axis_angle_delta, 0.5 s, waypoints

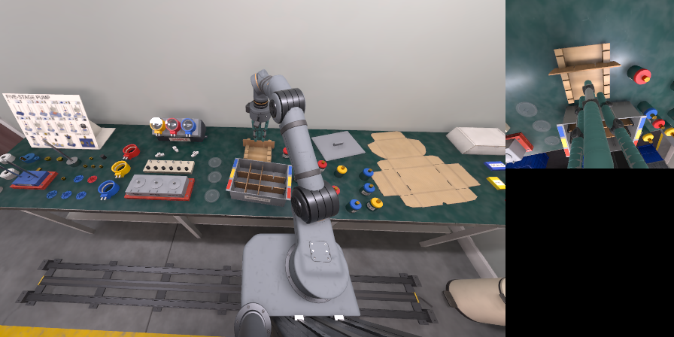R 675 133 124, -1 0 -100, 51 -86 0, 30. Base. Head 0 54. Camera 13 169 765, 58 0 -81, 0 -100 0

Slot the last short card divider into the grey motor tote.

position: 3.2 0.1 -2.6; rotation: -0.01 -0.03 -1.00 6.2
head: -0.1 0.0
